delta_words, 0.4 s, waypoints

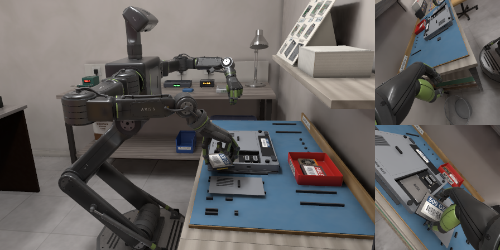R 88 408 900, 2 100 2, 98 -2 19, 64, tips 15 10 125, 24 89 125, 6 89 125, -10 43 56, -22 42 51. L 232 403 1645, 0 100 1, -21 -1 98, 14, tips 15 -32 124, 24 -62 125, 6 -61 125, -10 -40 66, -21 -39 60. Base. Camera 485, -1 31 95, 100 3 0

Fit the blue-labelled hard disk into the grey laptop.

R right 26 up 1 away 59 tipnear 1 cw 11 close 14t502537492i499482499m500478496r500499500l500500500 L left 1 open 1t500500500i500499500m500500500r500500500l500500500
